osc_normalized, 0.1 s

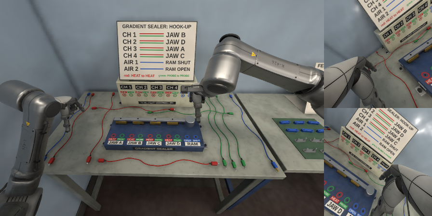R 547 -129 219, 0 0 -100, 100 0 0, 73, tips 9 -10 133, 16 111 135, 6 47 80, -10 44 71. L 556 381 151, 0 0 -100, -100 0 0, 74, tips 9 10 133, 17 -112 134, 7 -47 80, -11 -43 72. Base. Head 0 41. Camera 140 0 583, 75 0 -66, 0 -100 0

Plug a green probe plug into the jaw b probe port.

[0.019, -0.007, -0.019, -0.014, 0.000, -0.014, -0.27, 0.000, 0.019, 0.000, 0.000, -0.025, 0.000, 0.000, 0.000, 0.000, 0.000, 0.000, 0.000, 0.037, -0.019, 0.006, 0.000, 0.000, 0.000, -0.26, 0.006, -0.019, 0.000, 0.000, 0.025, 0.000, 0.000, 0.000, 0.000, 0.000, 0.000, 0.000, 0.000, 0.000, 0.000, 0.000, 0.000]
